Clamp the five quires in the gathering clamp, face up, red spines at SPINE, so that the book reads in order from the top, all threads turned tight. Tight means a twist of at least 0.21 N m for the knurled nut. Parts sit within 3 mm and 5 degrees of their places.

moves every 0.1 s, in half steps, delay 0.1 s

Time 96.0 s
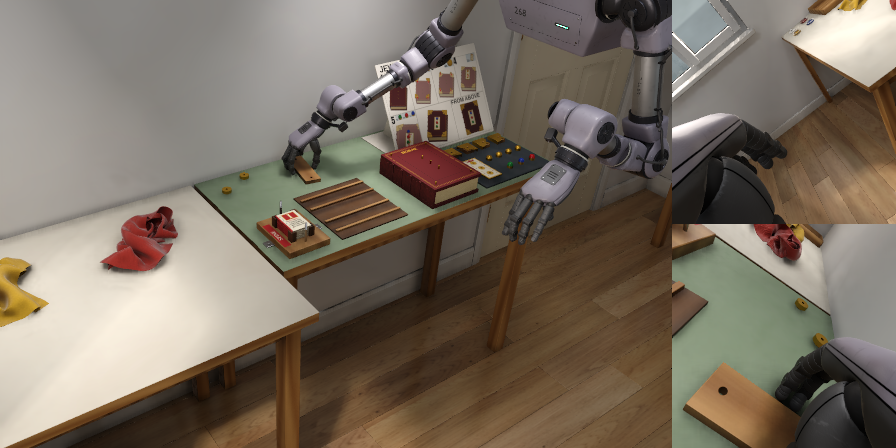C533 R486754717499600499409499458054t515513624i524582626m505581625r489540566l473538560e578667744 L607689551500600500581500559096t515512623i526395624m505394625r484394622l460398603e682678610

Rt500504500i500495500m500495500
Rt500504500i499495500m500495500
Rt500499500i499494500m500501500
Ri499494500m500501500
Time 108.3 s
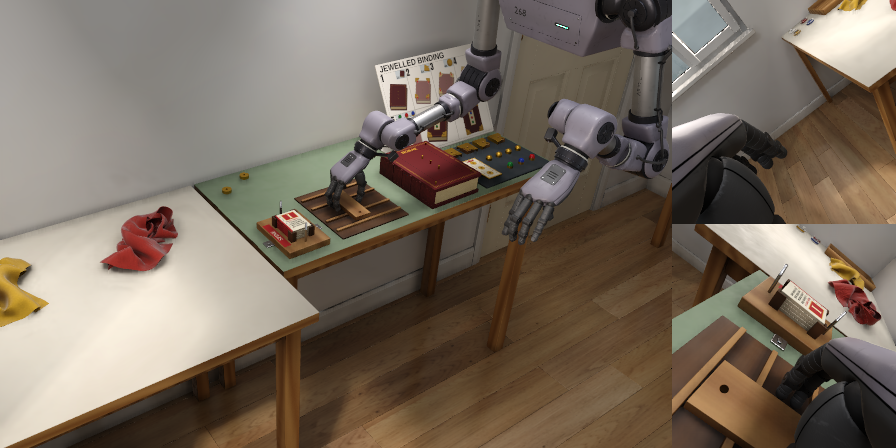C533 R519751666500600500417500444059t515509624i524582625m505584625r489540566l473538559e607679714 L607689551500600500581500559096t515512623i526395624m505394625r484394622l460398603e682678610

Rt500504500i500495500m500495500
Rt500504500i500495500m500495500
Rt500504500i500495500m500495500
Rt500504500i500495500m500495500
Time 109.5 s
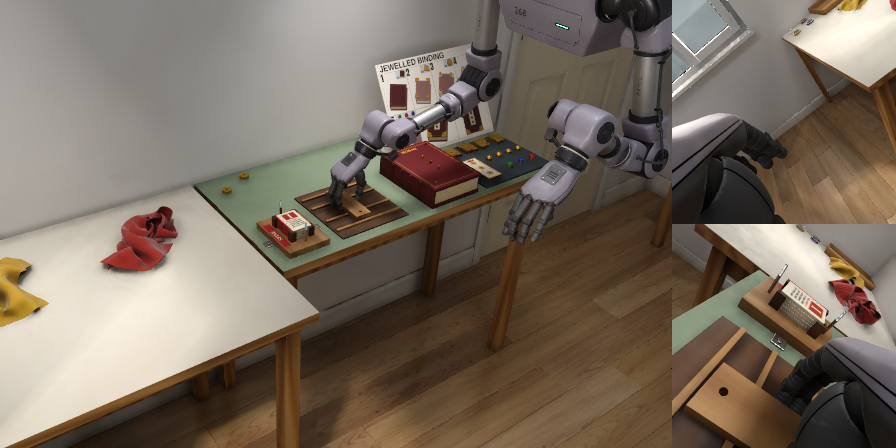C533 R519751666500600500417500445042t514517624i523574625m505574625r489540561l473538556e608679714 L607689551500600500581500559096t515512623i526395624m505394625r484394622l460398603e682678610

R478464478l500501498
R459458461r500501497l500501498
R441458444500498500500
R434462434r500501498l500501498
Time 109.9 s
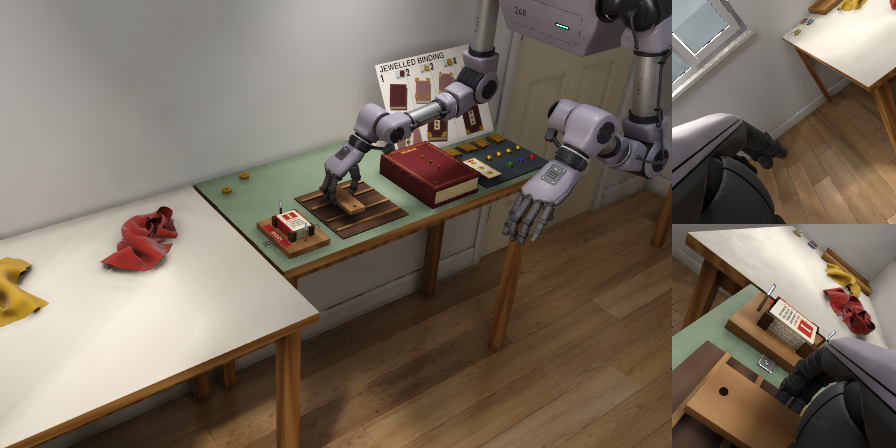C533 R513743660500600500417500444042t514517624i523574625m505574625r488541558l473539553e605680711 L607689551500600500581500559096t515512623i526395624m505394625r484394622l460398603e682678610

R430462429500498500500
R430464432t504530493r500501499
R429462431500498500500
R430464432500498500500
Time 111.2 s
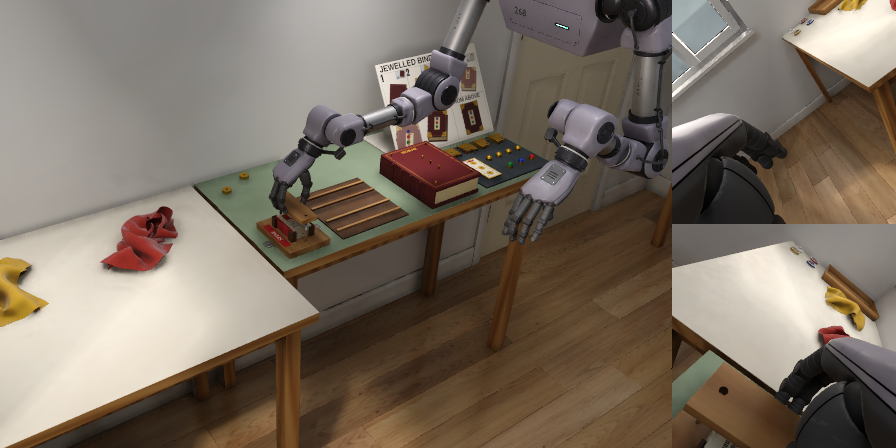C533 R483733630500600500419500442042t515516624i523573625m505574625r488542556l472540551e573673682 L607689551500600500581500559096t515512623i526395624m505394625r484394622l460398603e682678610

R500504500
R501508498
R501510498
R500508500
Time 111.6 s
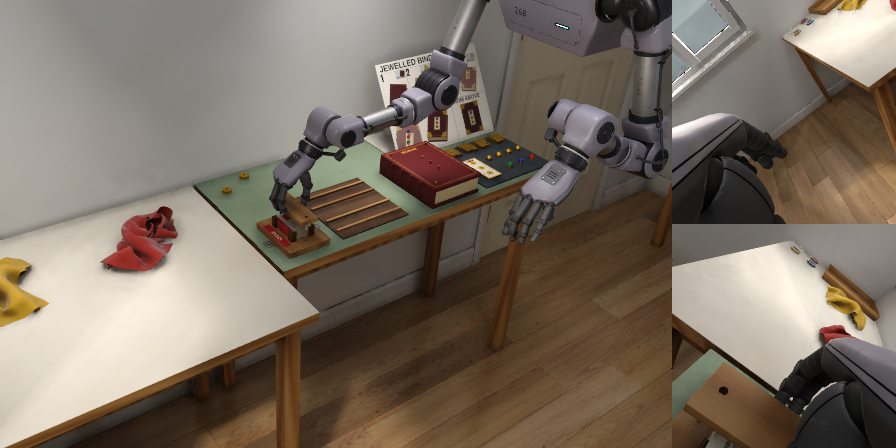C533 R483734630500600500419500442042t515516624i523573625m505574625r488542556l472540551e573673682 L607689551500600500581500559096t515512623i526395624m505394625r484394622l460398603e682678610

R500508500
R500506500
R500504500
hold
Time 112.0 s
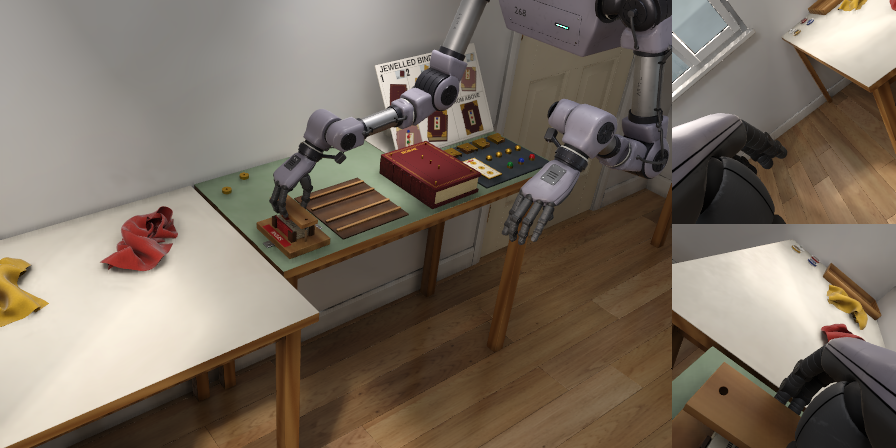C533 R483736630500600500419500442042t515516624i523573625m505574625r488542556l472540551e572673682 L607689551500600500581500559096t515512623i526395624m505394625r484394622l460398603e682678610

hold
hold
R498508499
R498516499
R500518500
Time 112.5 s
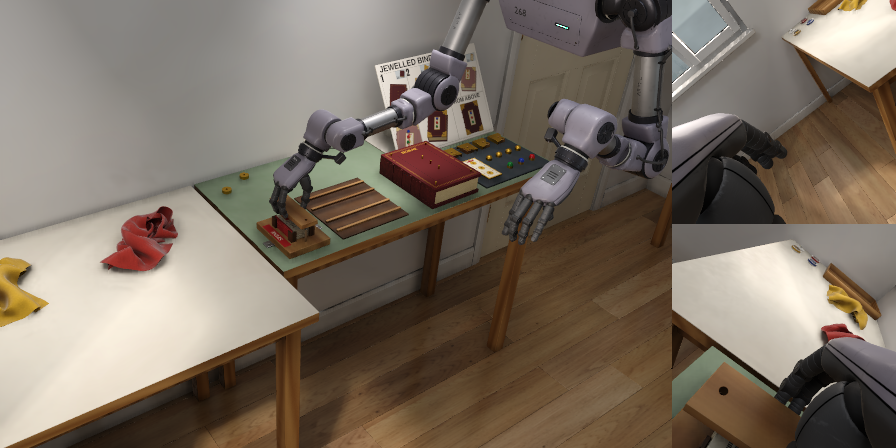C533 R483736630500600500419500442042t515516624i523573625m505574625r488542556l472540551e572673681 L607689551500600500581500559096t515512623i526395624m505394625r484394622l460398603e682678610

R500518500
R499518502502502501500
R499516502
R500510500500500500500
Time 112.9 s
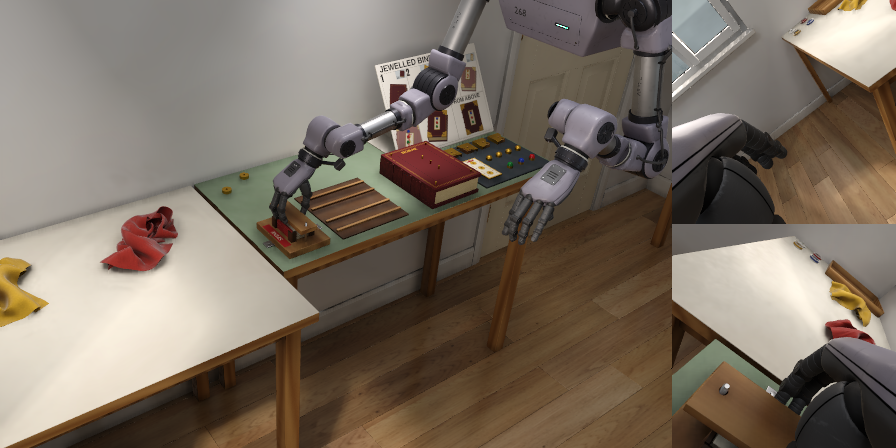C533 R483741630500600501418500442042t515516624i523573625m505573625r488542556l472540551e571673681 L607689551500600500581500559096t515512623i526395624m505394625r484394622l460398603e682678610

hold
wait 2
Rt501516498i499492499m500493499
Rt500499500i500499500m500499500
Ri500501500m500501500
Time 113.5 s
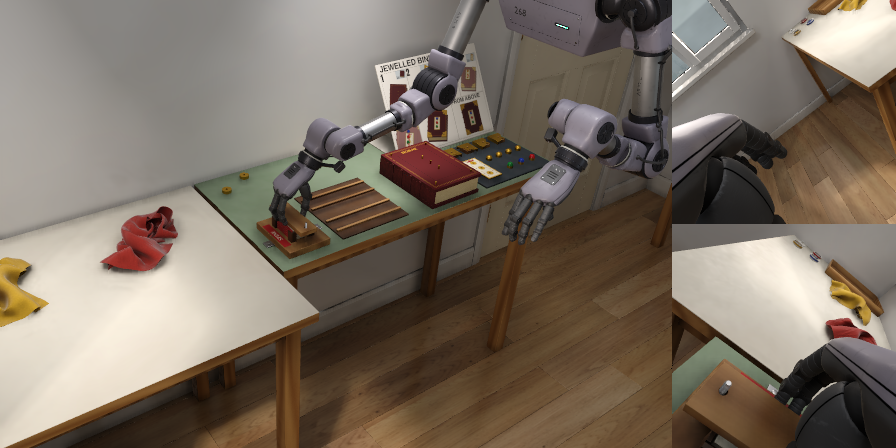C533 R483741630500600500419500442043t515515625i523573625m505573625r488542556l472540551e571672681 L607689551500600500581500559096t515512623i526395624m505394625r484394622l460398603e682678610

hold
Rt500501500i500502500m500502500
Rt500500499m500502500
Rt500496500i500505500m500506501
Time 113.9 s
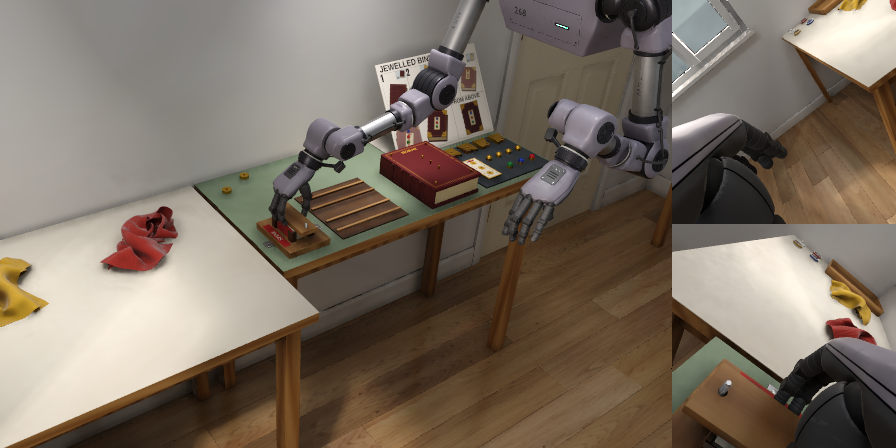C533 R483741630500600500419500442047t515513625i523575625m505574625r488542556l472540551e571673681 L607689551500600500581500559096t515512623i526395624m505394625r484394622l460398603e682678610

Ri501506500m500509501r500499504l500499504
Rt500498500m500510501r500498506l501498505
Rt500501500i500503500m500505500r500498507l501498506
R500492500m500500499r500499505l500499504
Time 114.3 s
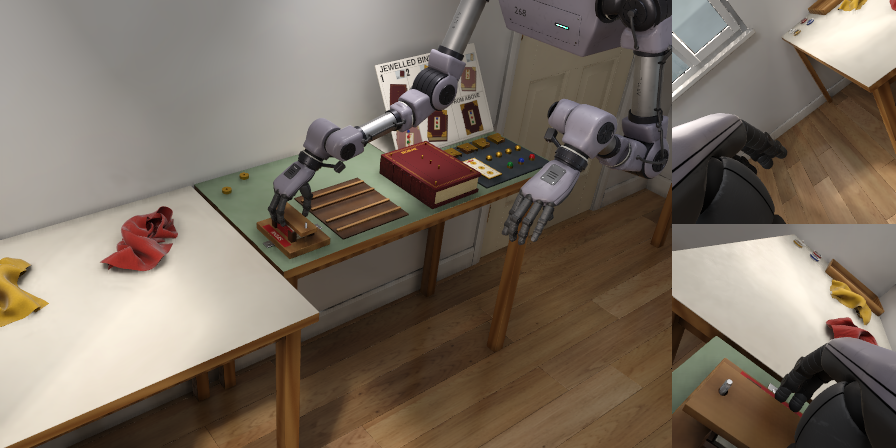C533 R483742630500600500419500442057t515510624i524581625m505583625r489541561l473538556e571672681 L607689551500600500581500559096t515512623i526395624m505394625r484394622l460398603e682678610

R500476500m500498500r500500504l500500503
R503462509500508500500t500501500
R508452527500520500500
R517460550500538500500
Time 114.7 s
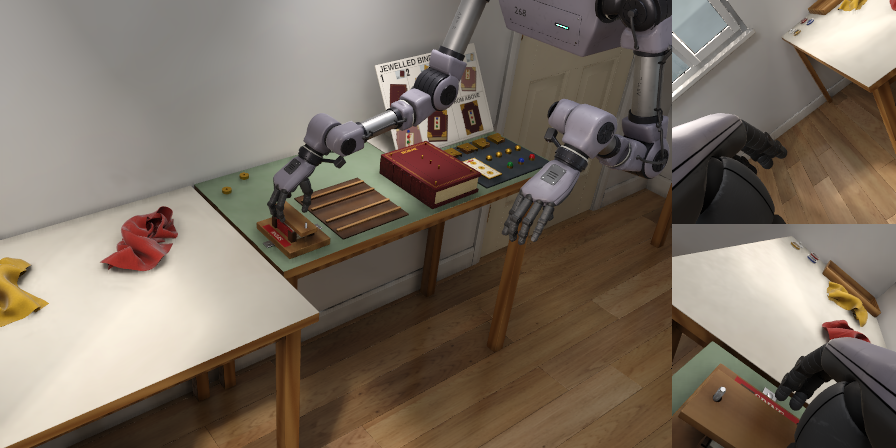C533 R483736632500600500416500446056t515511624i524581625m505582625r489540566l473538559e575674683 L607689551500600500581500559096t515512623i526395624m505394625r484394622l460398603e682678610

R524478572500554500500
R530494585500564500500
R531500590500568500500
R529500589500570500500
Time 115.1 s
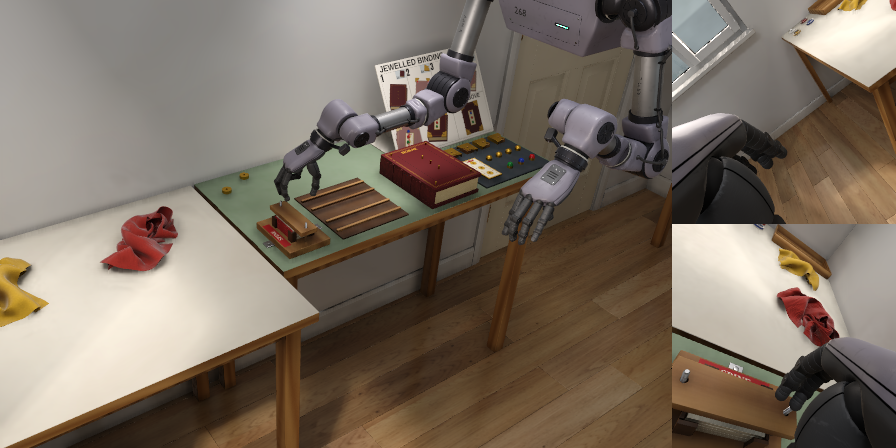C533 R487731645500600500403500476055t515512624i524582625m505582625r489540566l473538559e583677688 L607689551500600500581500559096t515512623i526395624m505394625r484394622l460398603e682678610

R529502589503570499500
R531502590503570499500
R529502589502568501500
R530502592502568501500
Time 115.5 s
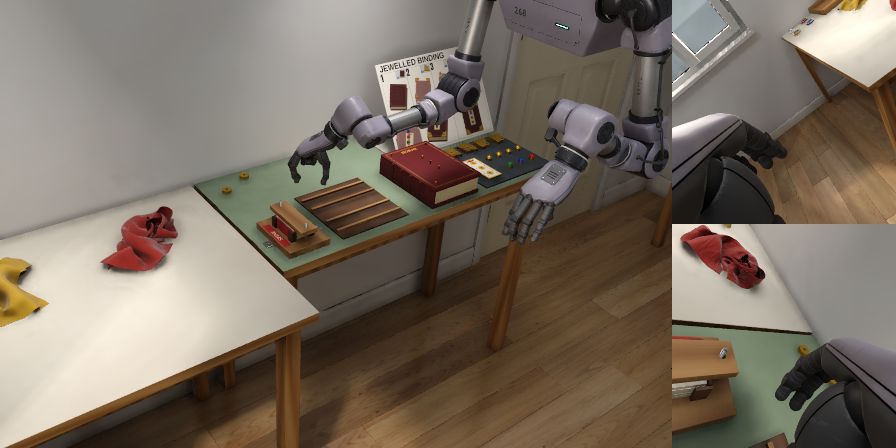C533 R494731663500600500403500526055t515512624i524582625m505582625r489540566l473538559e590679695 L607689551500600500581500559096t515512623i526395624m505394625r484394622l460398603e682678610

R530502592501568498500
R529502589501568498500
R529500589503570499500
R529500589503568499500
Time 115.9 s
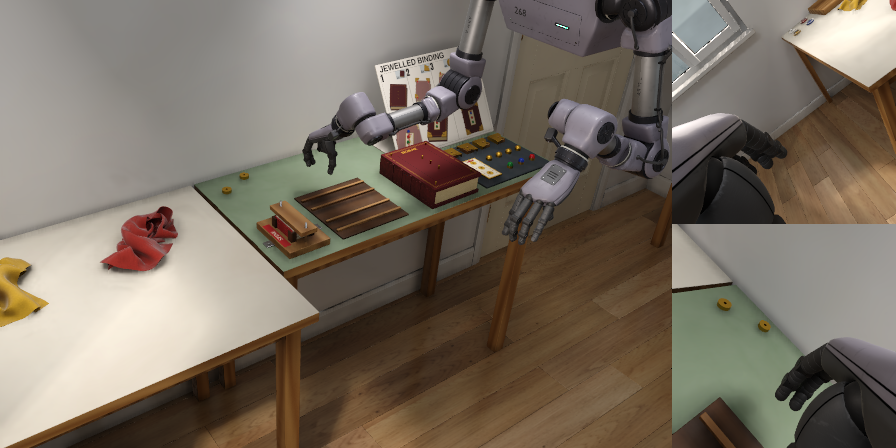C533 R501731685500600500431500573055t515512624i524582625m505582625r489540566l473538559e591680704 L607689551500600500581500559096t515512623i526395624m505394625r484394622l460398603e682678610

R530502592501570498500
R528502591500568500500
R528500591500570500500
R528500588501566498500
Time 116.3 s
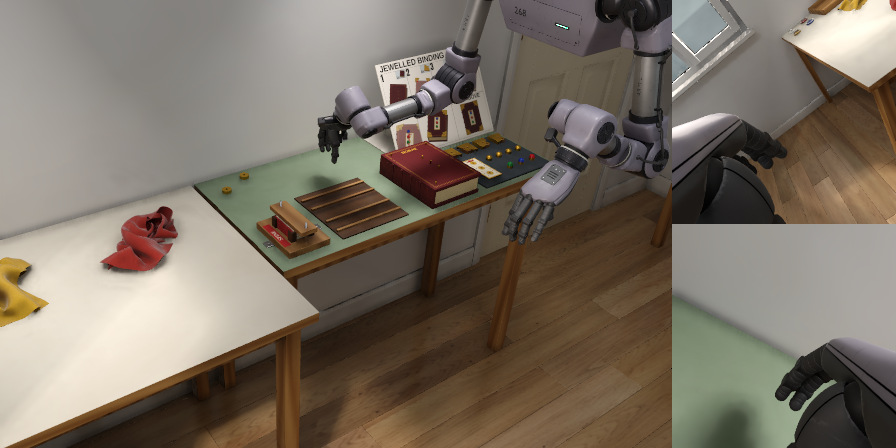C533 R507731704499600500475500597055t515512624i524582625m505582625r489540566l473538559e588679715 L607689551500600500581500559096t515512623i526395624m505394625r484394622l460398603e682678610

R529502587502564497500
R525502574501556498500
R517500554501542498500
R509500533501526498500
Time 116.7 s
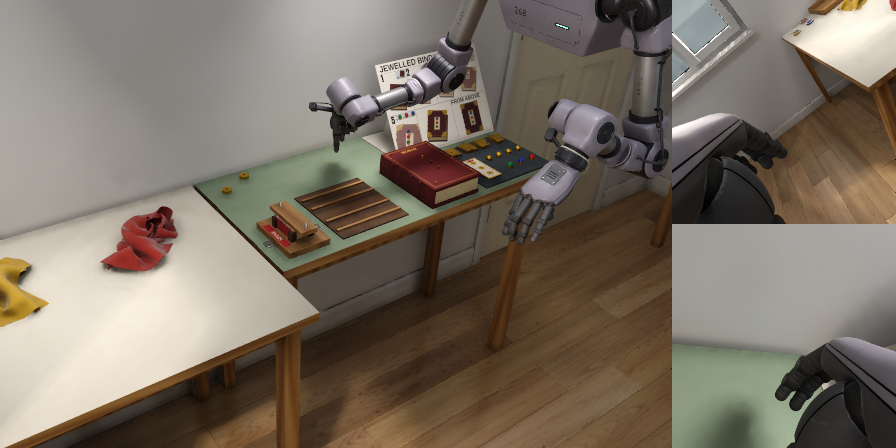C533 R512731719499600500513500599055t515512624i524582625m505582625r489540566l473538559e584676724 L607689551500600500581500559096t515512623i526395624m505394625r484394622l460398603e682678610

R504502515
hold
R500500500
hold
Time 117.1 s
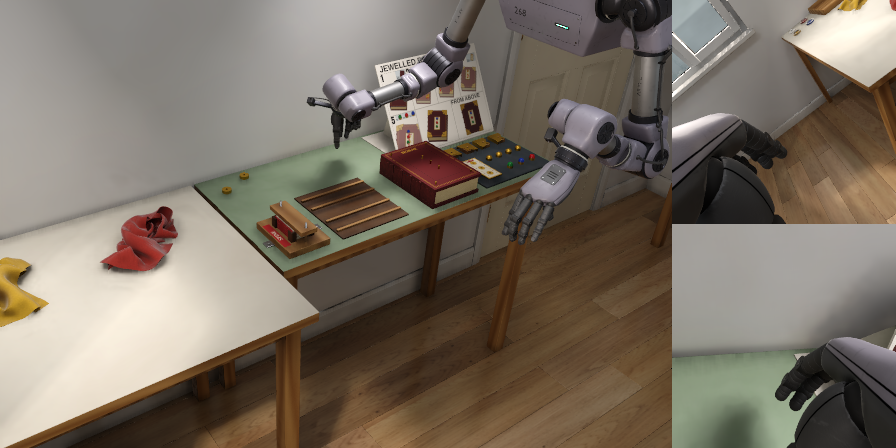C533 R513732723500600501525499597055t515512624i524582625m505582625r489540566l473538559e582675728 L607689551500600500581500559096t515512623i526395624m505394625r484394622l460398603e682678610

hold
B501500500
B505501498
B514503494
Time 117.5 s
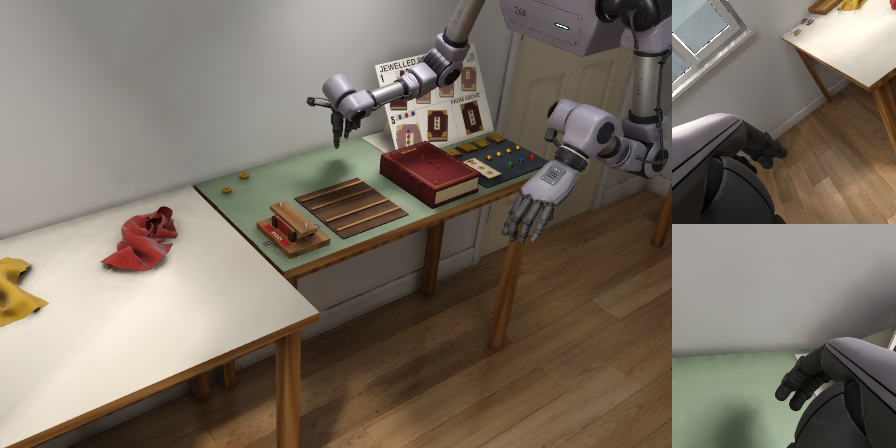C533 R513732723500600501525499597055t515512624i524582625m505582625r489540566l473538559e582675728 L607690551500600500581500559096t515512623i526395624m505394625r484394622l460398603e682678610

B524505490
B534507487
B543508483
B551510480
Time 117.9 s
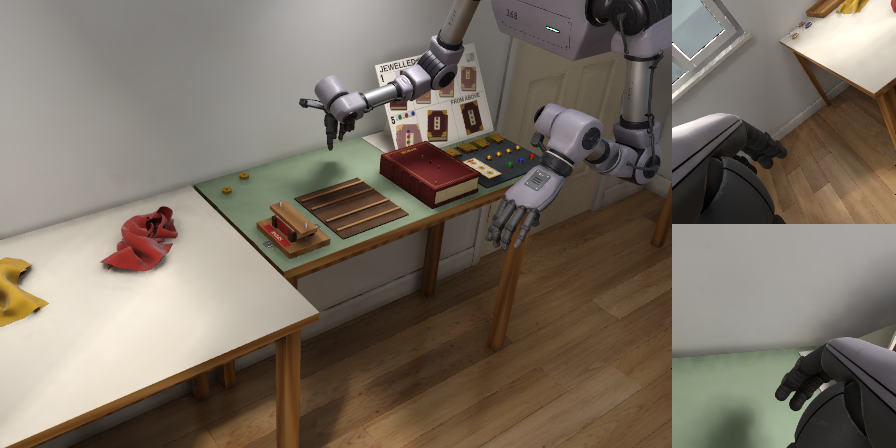C533 R506732718500600501528499596055t515512624i524582625m505582625r489540566l473538559e575675720 L593690542500600500583500555096t515512623i526395624m505394625r484394622l460398603e670678598

B557511477
B563512475
B566512473
B568512473
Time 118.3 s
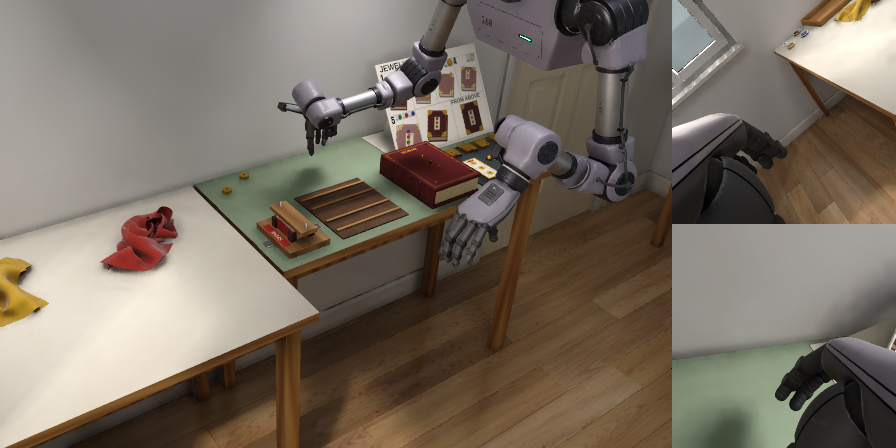C533 R493731709500600500534500594055t515512624i524582625m505582625r489540566l473538559e565675709 L570689529500600500586500550096t515512623i526395624m505394625r484394622l460398603e654678583

B569512472
B569512472
B565512473
B560511476
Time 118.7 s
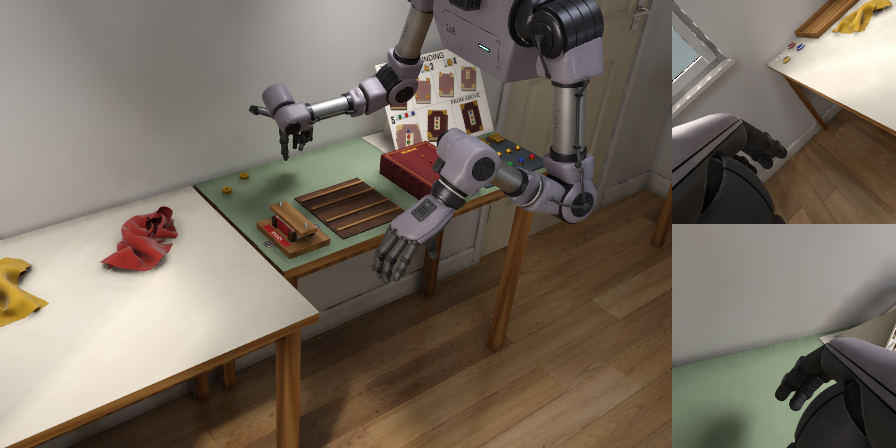C533 R476731700500600501542500591055t515512624i524582625m505582625r489540566l473538559e548675694 L538689514500600500590500543096t515512623i526395624m505394625r484394622l460398603e626678561

B555510478
B548509481
B540508484
B531507487
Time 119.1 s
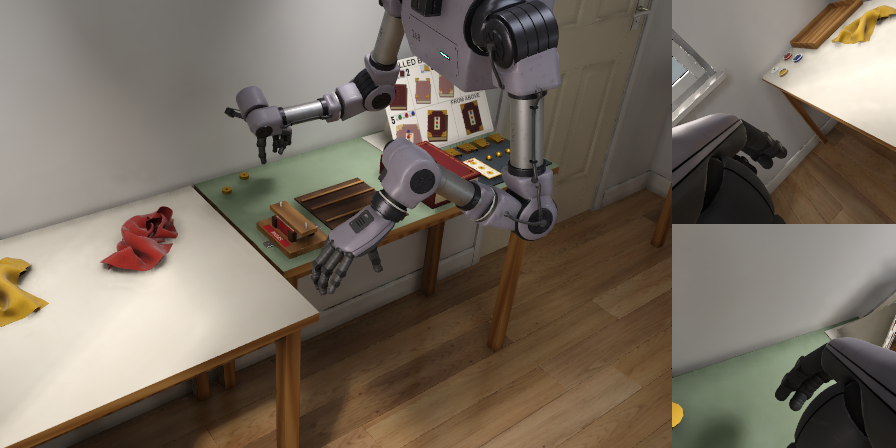C533 R463731694500600501547500588055t515512624i524582625m505582625r489540566l473538559e533675683 L512689504500600500593500537096t515512623i526395624m505394625r484394622l460398603e602678545

B523505490
B513502495
hold
hold
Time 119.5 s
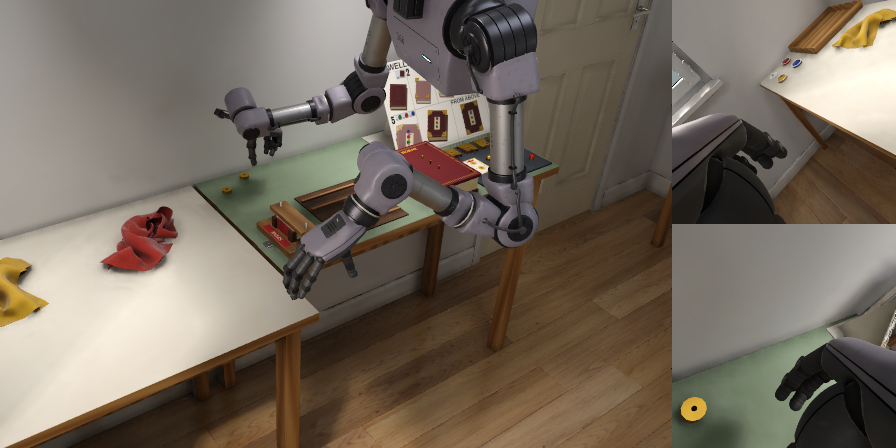C533 R458731692500600501550499587055t515512624i524582625m505582625r489540566l473538559e526675678 L503689501500600500594500535096t515512623i526395624m505394625r484394622l460398603e591678538

hold
hold
hold
hold
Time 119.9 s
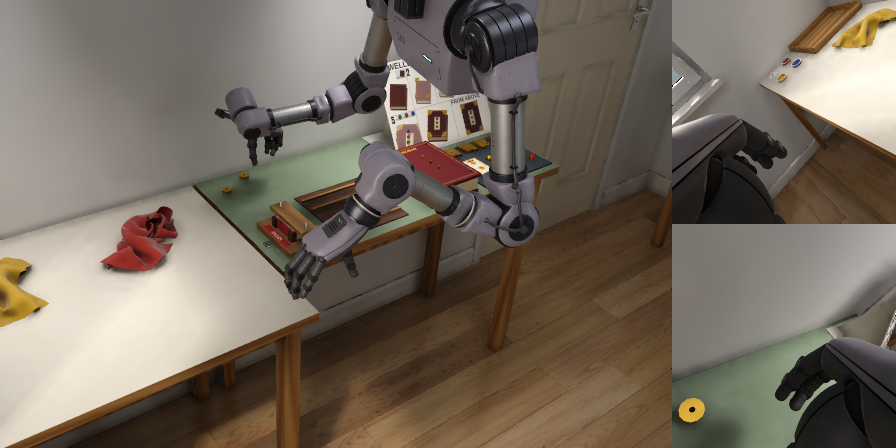C533 R458731692500600501550499587055t515512624i524582625m505582625r489540566l473538559e526675678 L503689501500600500594500535096t515512623i526395624m505394625r484394622l460398603e591678538

R491510506503500502500
R478524514505500503500
R463538523507500507500
R457546529511498509500
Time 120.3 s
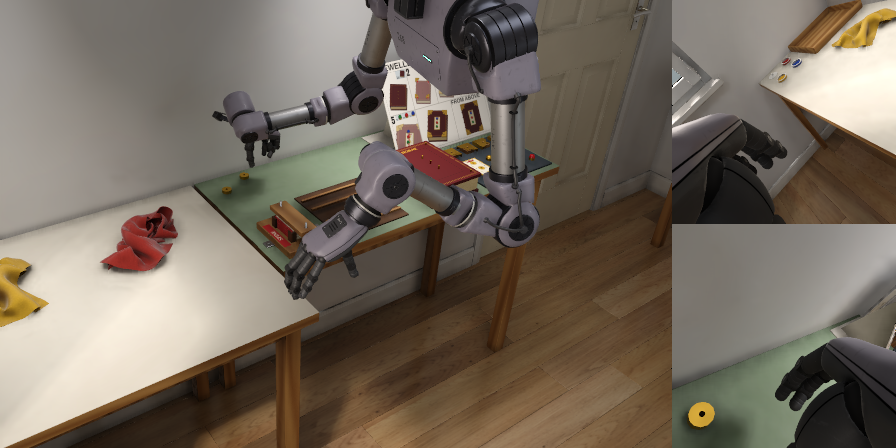C533 R454736695498600504550498587055t515512624i524582625m505582625r489540566l473538559e523675676 L503689501500600500594500535096t515512623i526395624m505394625r484394622l460398603e591678538

R461544527512498508500
R471532519508500506500
R483516511
hold
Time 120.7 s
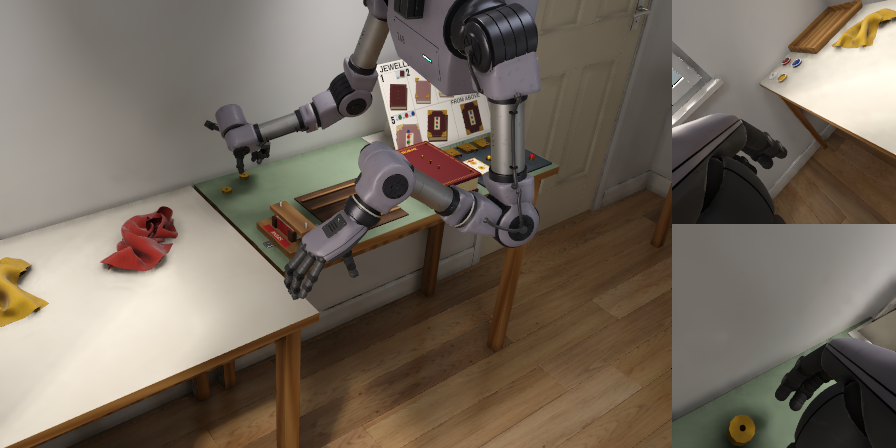C533 R447743699494599510549495587055t515512624i524582625m505582625r489540566l473538559e516675673 L503689501500600500594500535096t515512623i526395624m505394625r484394622l460398603e591678538

hold
hold
R491512511502500501500t500502500i500498500m500498500
R484524521t500505500i500495500m500495500
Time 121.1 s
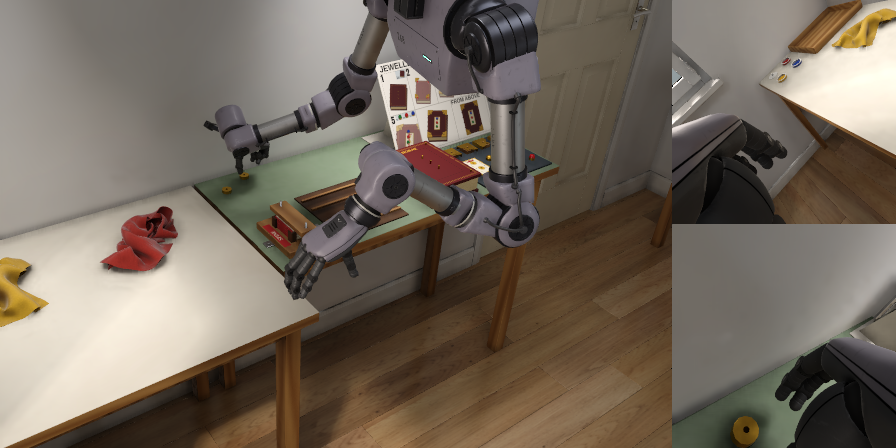C533 R447744700493599510549495587055t515512624i524581625m505582625r489540566l473538559e516675672 L503689501500600500594500535096t515512623i526395624m505394625r484394622l460398603e591678538

R482536519
R488542514t500507500r500500499
R494536506t499500500r500499500
R498524503t500502500i500498500m500498500r500499500
